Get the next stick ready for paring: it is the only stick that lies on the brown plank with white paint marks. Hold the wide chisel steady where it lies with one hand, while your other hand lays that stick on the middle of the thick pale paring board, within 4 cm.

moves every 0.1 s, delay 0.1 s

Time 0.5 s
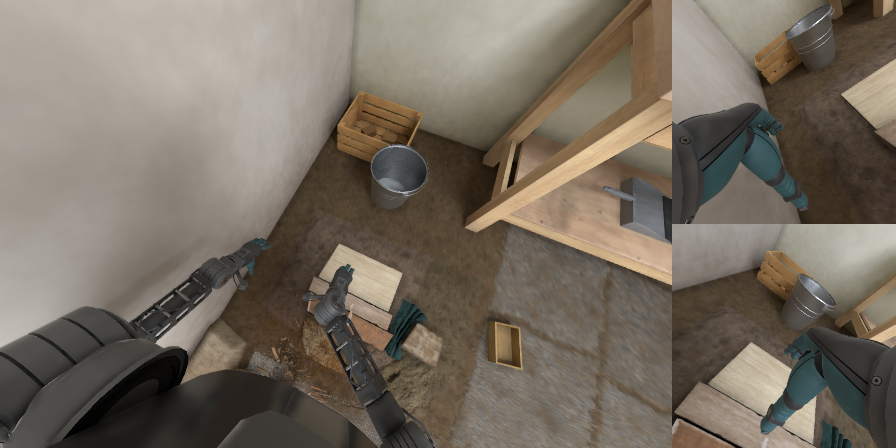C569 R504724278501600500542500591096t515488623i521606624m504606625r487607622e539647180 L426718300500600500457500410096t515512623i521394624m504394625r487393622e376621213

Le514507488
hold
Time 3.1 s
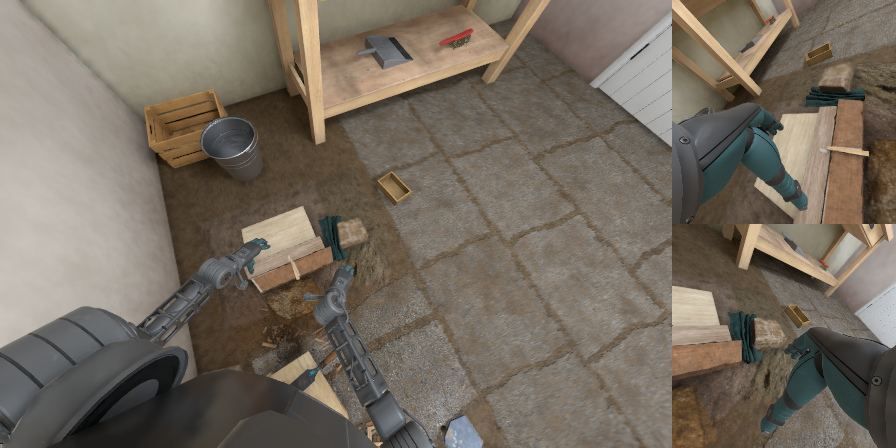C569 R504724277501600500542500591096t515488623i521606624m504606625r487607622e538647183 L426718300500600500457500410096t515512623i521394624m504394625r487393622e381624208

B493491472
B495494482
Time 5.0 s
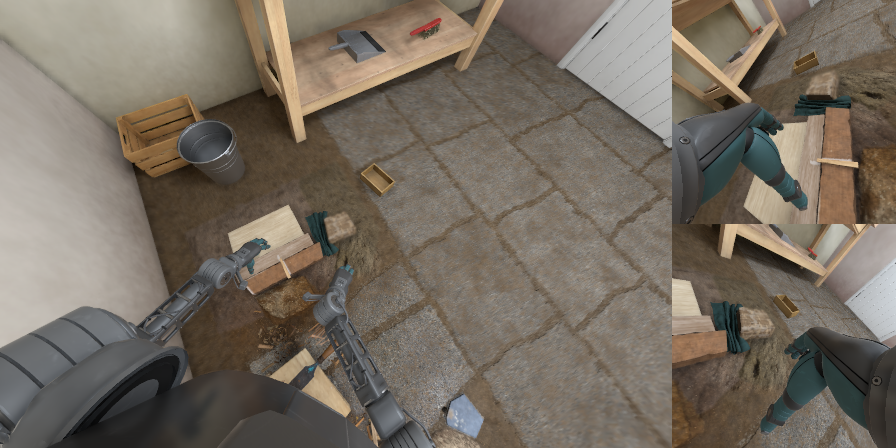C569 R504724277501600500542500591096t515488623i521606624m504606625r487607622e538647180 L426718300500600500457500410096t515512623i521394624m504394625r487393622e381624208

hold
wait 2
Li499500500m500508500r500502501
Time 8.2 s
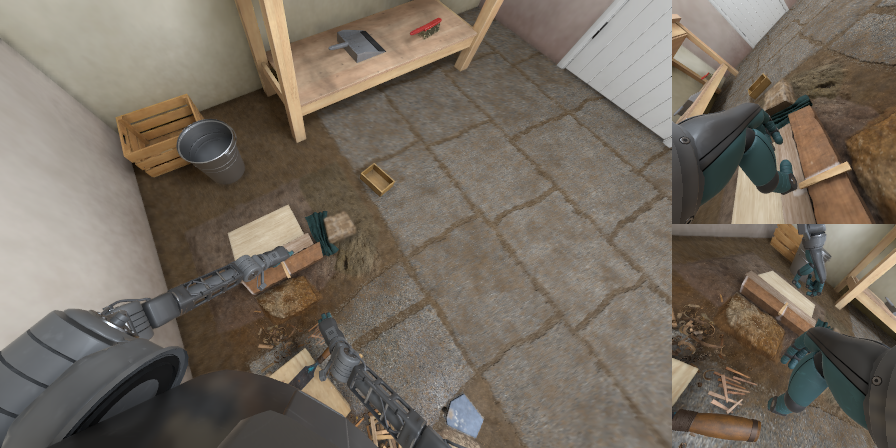C569 R494745231504600496448506585057t515511625i521583626m504583625r488584622e565644169 L442747305493599512419501442016t517475606i517432608m506457575r490460566e385632241

R495512476499486500500 L511516500501506502500
R496511480499488500500 L509513500501505502500
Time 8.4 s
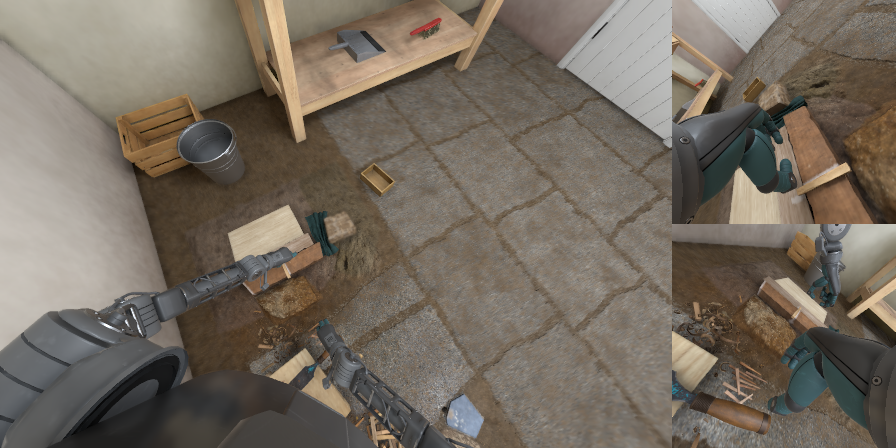C569 R493747226505600496439506579057t515511625i521583626m504583625r488584622e567643170 L445750306492599514416501447016t517475606i517432608m506457575r490460566e387634245

R497509485499491500500 L507511499501504501500
R498506491499494500500 L504507500
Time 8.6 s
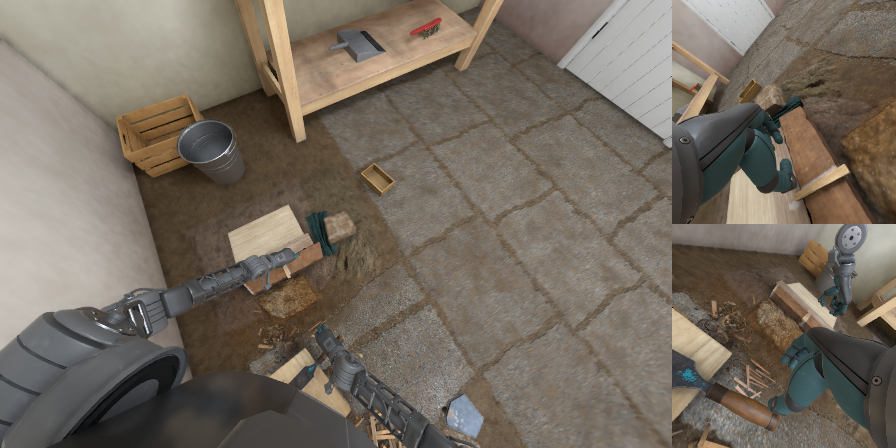C569 R492749222505600496432507573057t515511625i521583626m504583625r488584622e568643172 L446753306491599515414500449016t517475606i517432608m506457575r490460566e390635247

L501503500500501500500
R499500500 L500500500
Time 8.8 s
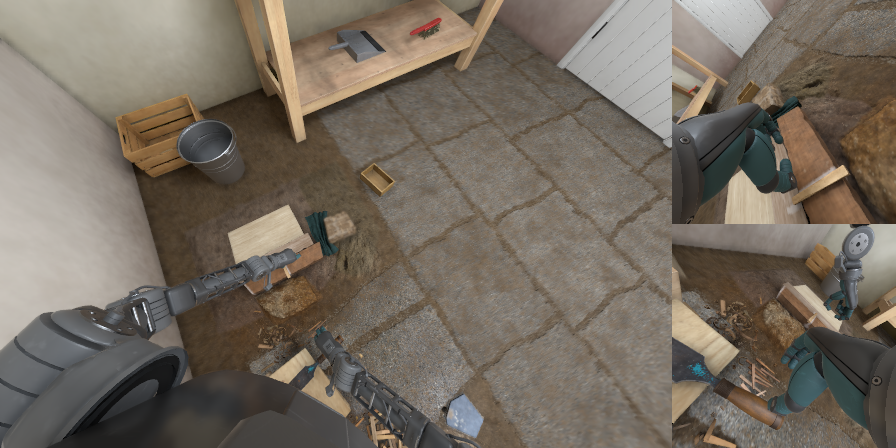C569 R492750220505600495430507571057t515511625i521583626m504583625r488584622e568643173 L447754306491598515413500450016t517475606i517432608m506457575r490460566e391635249

hold
R500500499t500502500i500498500m500498500r500498500
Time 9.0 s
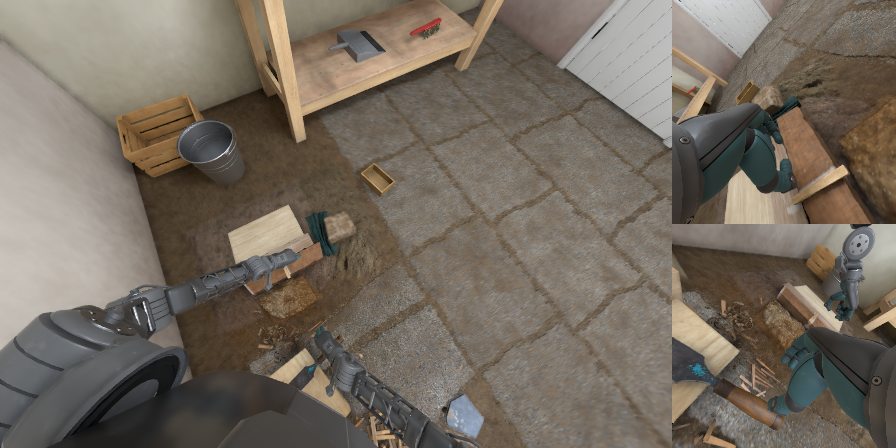C569 R492750221505600495430507571057t515511625i521583626m504583625r488584622e569643173 L447754306491598515413500451016t517475606i517432608m506457575r490460566e391635249

R505505495t500505500i500495500m500495500r500495500 L493505497
R512511490m500496500 L484511494
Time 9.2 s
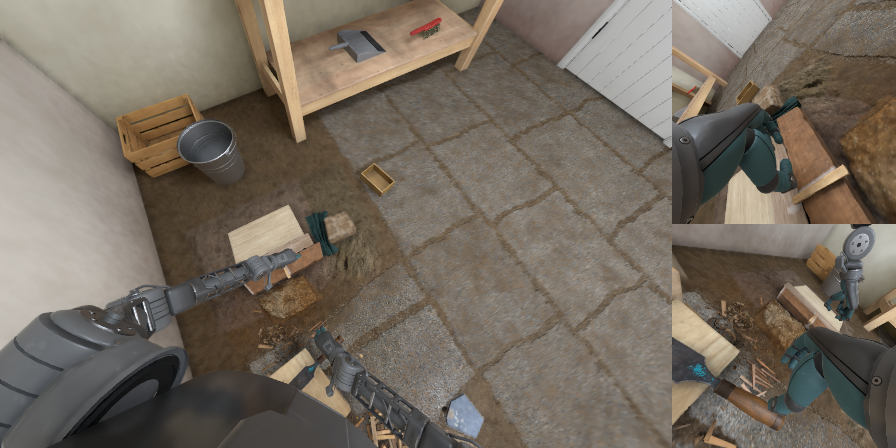C569 R492750220505600495430507571056t515511625i521583626m504582625r488583622e569643173 L447754306492598515413500451016t517475606i517432608m506457575r490460566e391635249

R514517489t501507499 L479516492
R511521491t500500499 L481520492
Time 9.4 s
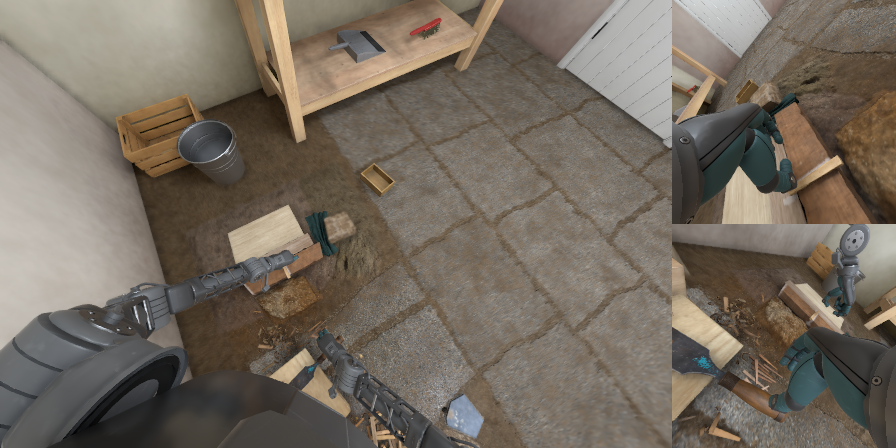C569 R495753218505600495430507571049t515515625i521579626m504579625r488580622e569643171 L443757304491598515413500451016t517475606i517432608m506457575r490460566e391635250

R506525495500499501500t500499500r500499500 L487525494
R505526497 L492527496
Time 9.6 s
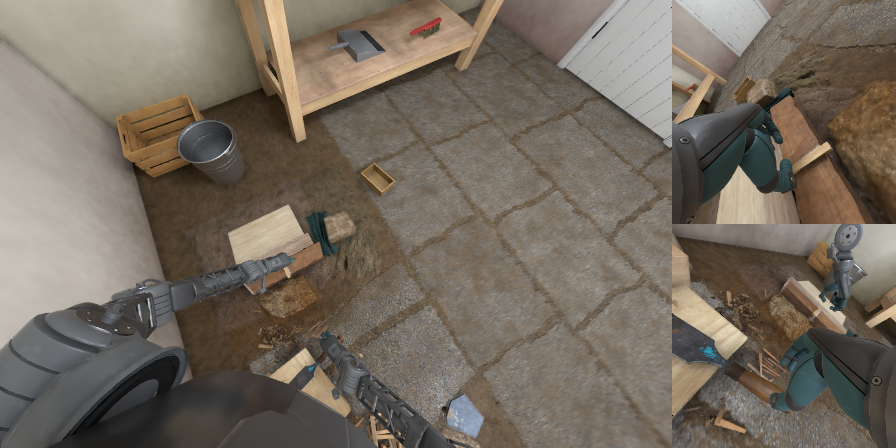C569 R497757217505600495430507571046t515517624i521579626m504579625r488580622e567643171 L440760303491598515413500451016t517475606i517432608m506457575r490460566e392635253

R503518500 L497520499
R501508499
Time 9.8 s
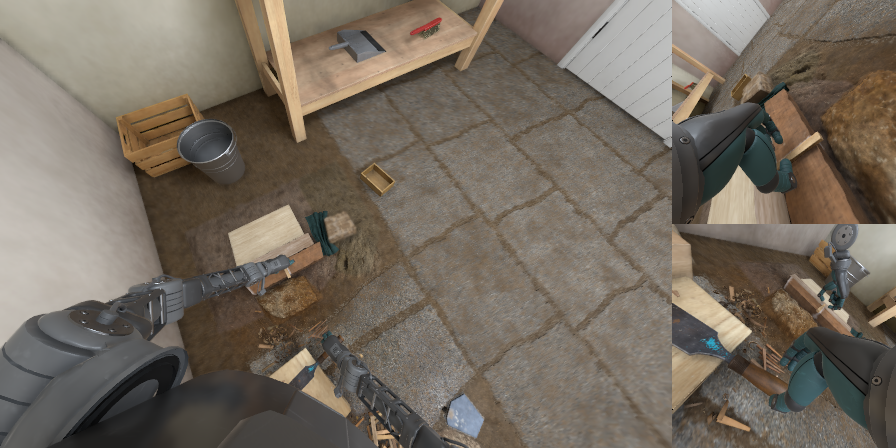C569 R498764216504600495429507570049t515515624i521579626m504579625r488579622e563644171 L437767302491598515413500451016t517475606i517432608m506457575r490460566e398637256

hold
hold
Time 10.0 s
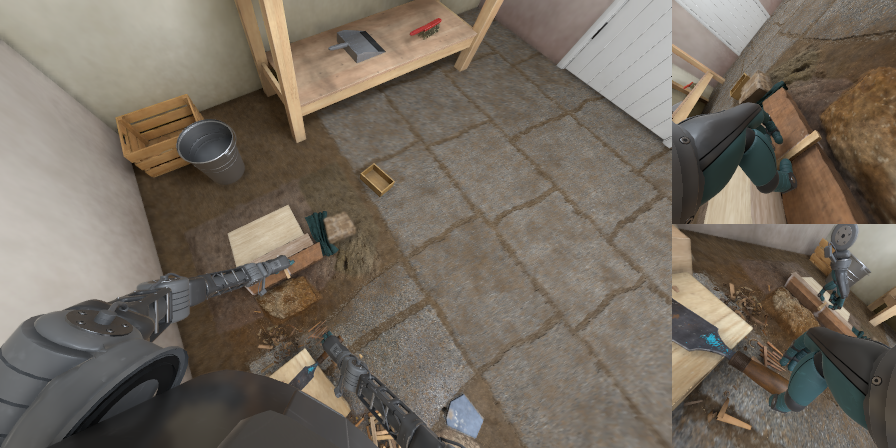C569 R498765215504600495429507570049t515515624i521579626m504579625r488579622e561645171 L438768302492598515413500450016t517475606i517432608m506457575r490460566e400638257

R499499500
hold
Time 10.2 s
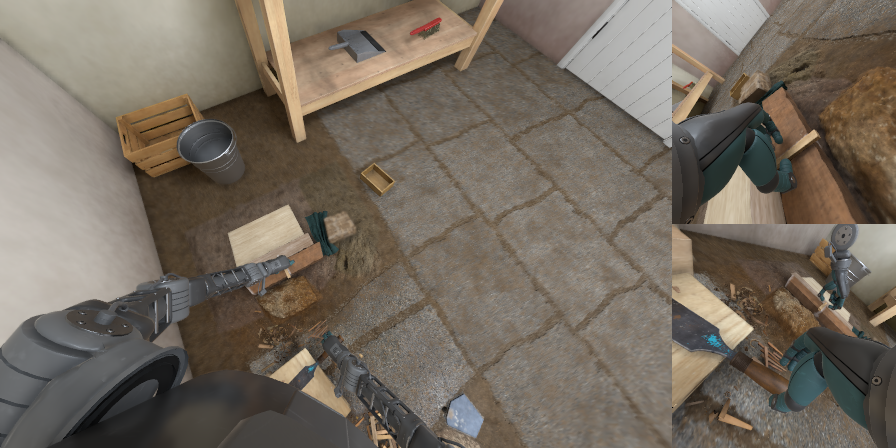C569 R498764215504600495429507570049t515515624i521579626m504579625r488579622e561645171 L437768302491598515413500450016t517475606i517432608m506457575r490460566e400638257

L501500501
L501500501
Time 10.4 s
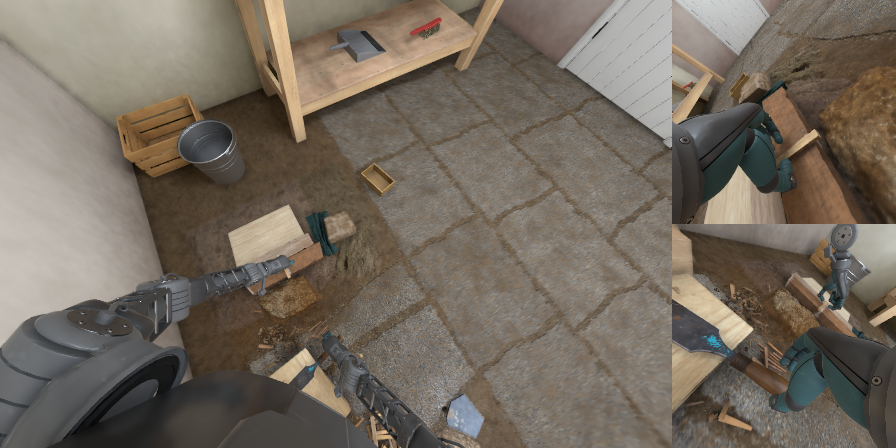C569 R498764215504600495429507570049t515515624i521579626m504579625r488579622e561645171 L437768302491598515413500450016t517475606i517432608m506457575r490460566e400638257

hold
hold
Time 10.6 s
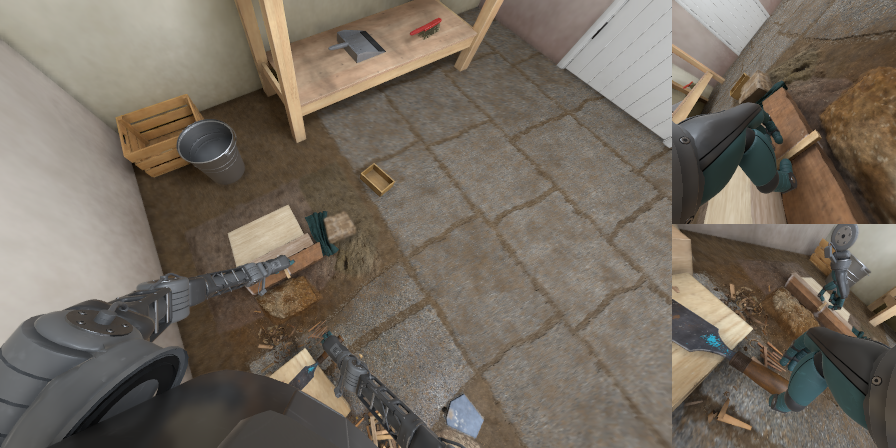C569 R498764216504600495429507570049t515515624i521579626m504579625r488579622e561645171 L438768302491598515413500450016t517475606i517432608m506457575r490460566e400638257

hold
hold
R501511502t500505500i500494500m500495500r500495500 L500504500500501500500
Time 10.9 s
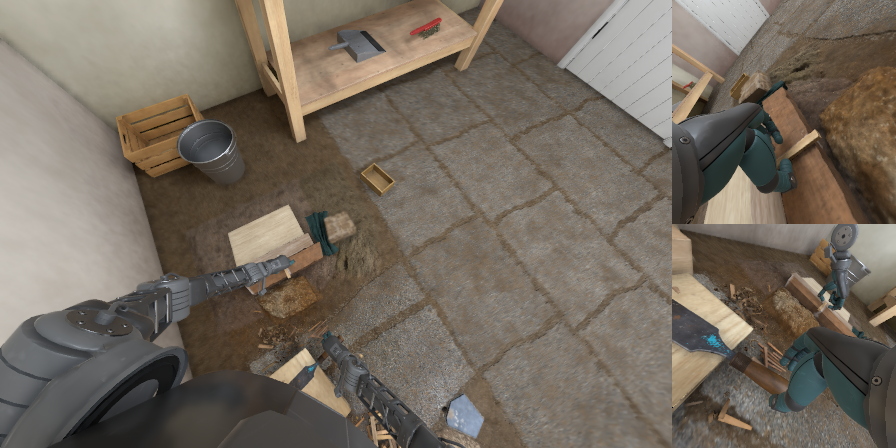C569 R498764215504600495429507570049t515515624i521579626m504579625r488579622e561645171 L437768302491598515413500450016t517475606i517432608m506457575r490460566e400638257

R501521502500499499500 L500508499
R499518501t500505500i500494500m500495500r500495500 L500508500
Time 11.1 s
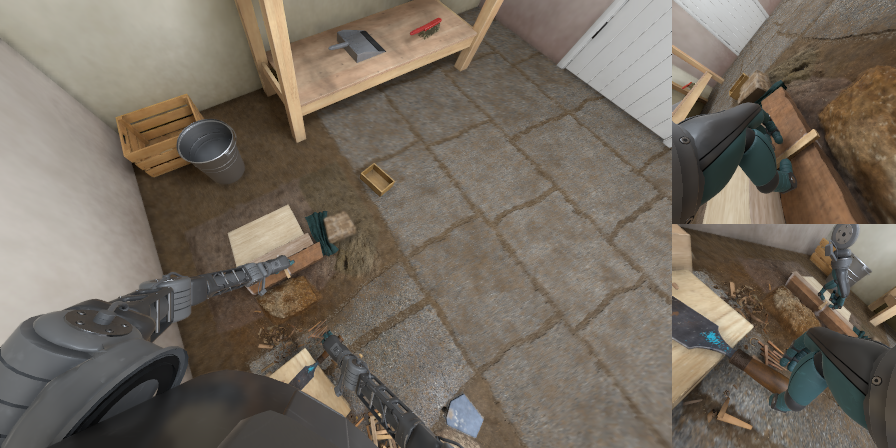C569 R498766216504600495429507570047t515516624i521577626m504578625r488578622e560645172 L437769302491598515413500451016t517475606i517432608m506457575r490460566e401638257

R499509500t500504500i500494500m500495500r500494500 L500507500t501495500i500505500
Rt500504500i500494500m500495500 L500505500
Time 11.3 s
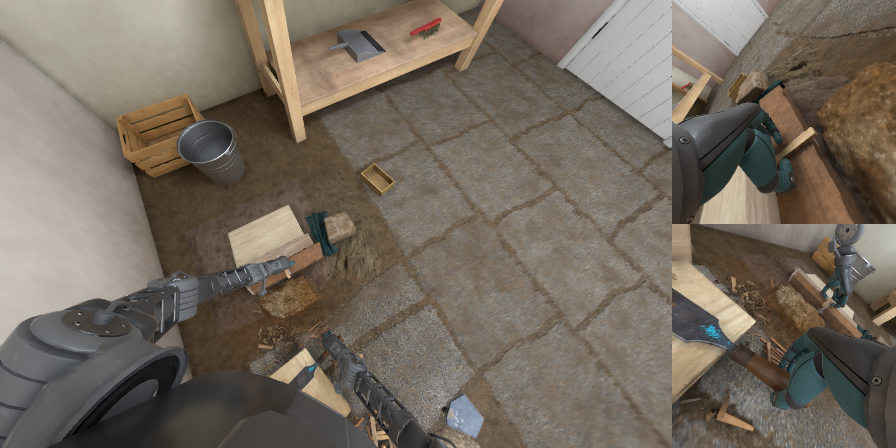C569 R498771216505600495428507569038t515520625i521572626m504573625r488574622e555646173 L437771302491598515413500451016t517475606i517432608m506457575r490460566e404639258

R501501499t500504500i500494500m500495500r500494500 L502504499i501505500
Rt500505500i500493500m500495500r500494500 L501502500t500498500i501505500
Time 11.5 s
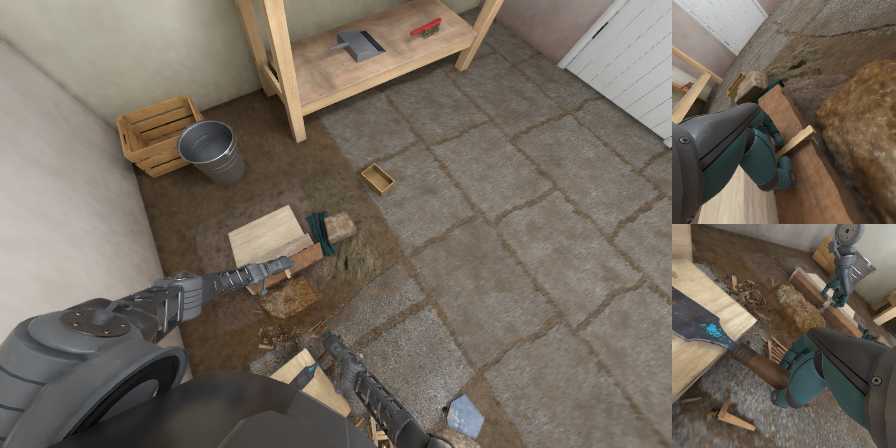C569 R498771216505600495428507569032t515522625i521568626m504570625r488570622e554646173 L437772302491598515413500451010t517471606i518436608m506457575r490460566e407640258

Rt500505500i500494500m500495500r500494500 Li501505500
Rt500501500i500498500m500495500r500494500 Lt500498500i500505500
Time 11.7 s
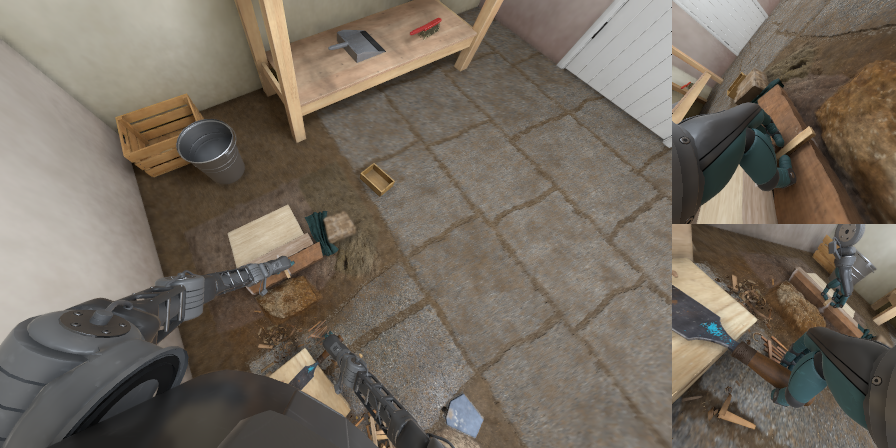C569 R498771216505600495428507569028t515523625i521565626m504567625r488566622e553646173 L438772302492598515413500451007t517469606i518439608m506457575r490460566e408640259

Rm500495500r500499500 Lt500497500i500505500
Rt500501499i500500499m500494500 Lt500496500i500505500
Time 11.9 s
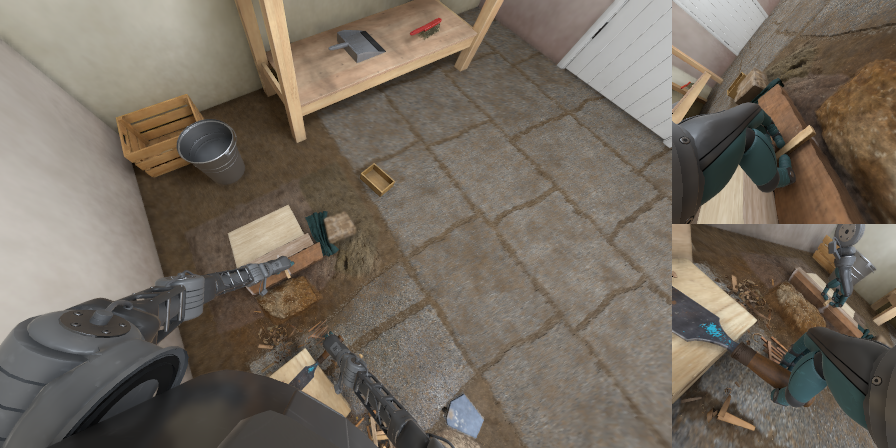C569 R498771216505600495428507569027t515522625i521564626m504564626r487564622e554646173 L437772302491598515413500451005t517468606i518442608m506457575r490460566e408640259

Rt500505499i500496499m500499499r500498499 Lt500499500i500501500
Rt500509499i500494499m500499499 Lt500499499i500502499m500500499r500499499
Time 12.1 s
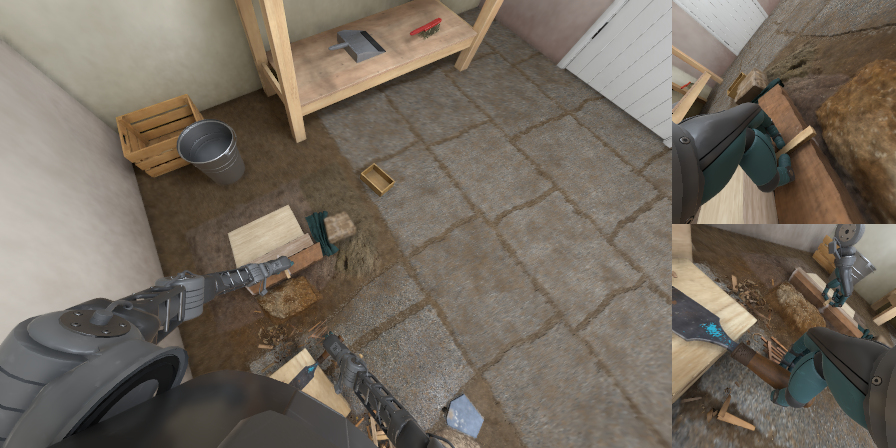C569 R498771216505600495428507569027t515522625i521564626m504563626r488564622e554646173 L437772303491598515413500451003t517467607i518443608m506457575r490460566e408640259

Rt501514497i500492498m500498498 Lt501496497i501504497m500500497r500500497
Rt501515497i500492498 Lt501495497i501505497
